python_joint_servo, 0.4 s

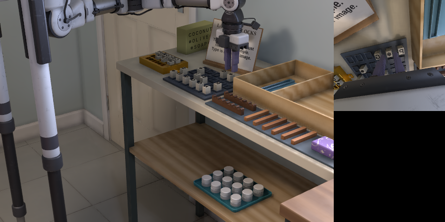R joints -19 88 86 88 92 93 116, 755 -239 58, 0 -1 -100, -8 -100 1, 23. Torso joints 642. Base. Camera -502 -1459 690, 57 71 -41, 77 -63 -2
arm.servo_j([-0.335, 1.533, 1.509, 1.534, 1.608, 1.624, 2.023])
arm.gripper.move(0.023)
torso.move(0.642)
base.move(0.000, 0.000, 0.000)

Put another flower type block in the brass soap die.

arm.servo_j([-0.337, 1.514, 1.530, 1.533, 1.627, 1.602, 2.027])
arm.gripper.move(0.000)
